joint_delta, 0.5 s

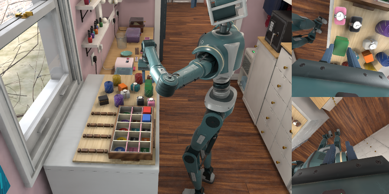R joints 169 46 -121 96 -35 115 -132, 290 -250 426, 1 1 -100, -1 -100 -1, 30. L joints 95 78 -79 128 -79 101 -16, 333 311 134, 0 -1 -100, 92 39 -1, 39. Torso joints 491. Base. Camera -217 1388 843, 39 -73 -56, -89 -47 0

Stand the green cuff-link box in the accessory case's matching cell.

R500497501493501504498500 L505730511482486534258495 T497 B500500500
